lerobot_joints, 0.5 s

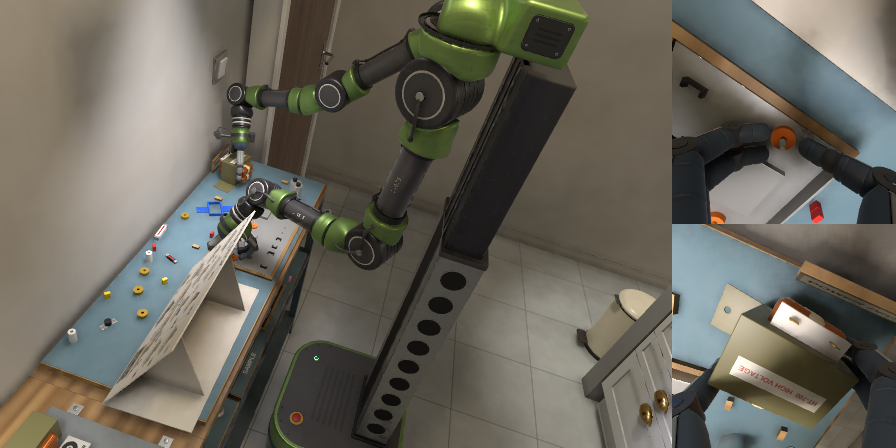R joints 12 37 35 31 -98 48, 607 -278 69, 0 0 -100, 45 -89 0, 105, tips 0 -62 146, 12 60 147, -12 60 146. L joints -26 -2 85 -35 -63 -114, 460 97 32, -3 -2 -100, 87 50 -3, 25, tips 0 21 129, 12 -21 131, -12 -20 131. Torso joints 832. Base. Camera 135 1051 1021, 6 -78 -62, -95 -23 21
{"right_j1.pos": 12.2, "right_j2.pos": 36.6, "right_j3.pos": 35.5, "right_j4.pos": 30.5, "right_j5.pos": -98.3, "right_j6.pos": 48.5, "right_grip.pos": 83, "right_thumb_x.pos": 0.0, "right_thumb_y.pos": -61.8, "right_thumb_z.pos": 145.9, "right_index_x.pos": 11.5, "right_index_y.pos": 60.0, "right_index_z.pos": 146.7, "right_middle_x.pos": -11.5, "right_middle_y.pos": 60.1, "right_middle_z.pos": 146.5, "left_j1.pos": -25.7, "left_j2.pos": -2.4, "left_j3.pos": 85.4, "left_j4.pos": -34.7, "left_j5.pos": -63.5, "left_j6.pos": -114.0, "left_grip.pos": 20, "left_thumb_x.pos": 0.0, "left_thumb_y.pos": 21.5, "left_thumb_z.pos": 129.1, "left_index_x.pos": 11.5, "left_index_y.pos": -20.8, "left_index_z.pos": 130.5, "left_middle_x.pos": -11.5, "left_middle_y.pos": -20.4, "left_middle_z.pos": 130.5, "t1.pos": 832.1, "forward.pos": 0.0, "left.pos": 0.0, "turn_left.pos": 0.0}

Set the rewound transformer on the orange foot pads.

{"right_j1.pos": 12.2, "right_j2.pos": 36.7, "right_j3.pos": 35.1, "right_j4.pos": 30.5, "right_j5.pos": -98.2, "right_j6.pos": 48.4, "right_grip.pos": 69, "right_thumb_x.pos": 0.0, "right_thumb_y.pos": -57.5, "right_thumb_z.pos": 145.8, "right_index_x.pos": 11.5, "right_index_y.pos": 48.3, "right_index_z.pos": 146.6, "right_middle_x.pos": -11.5, "right_middle_y.pos": 47.2, "right_middle_z.pos": 146.4, "left_j1.pos": -25.7, "left_j2.pos": -2.4, "left_j3.pos": 85.4, "left_j4.pos": -34.7, "left_j5.pos": -63.5, "left_j6.pos": -114.0, "left_grip.pos": 20, "left_thumb_x.pos": 0.0, "left_thumb_y.pos": 21.8, "left_thumb_z.pos": 128.6, "left_index_x.pos": 11.5, "left_index_y.pos": -20.8, "left_index_z.pos": 130.4, "left_middle_x.pos": -11.5, "left_middle_y.pos": -20.4, "left_middle_z.pos": 130.9, "t1.pos": 832.1, "forward.pos": -0.1, "left.pos": 0.2, "turn_left.pos": 0.0}
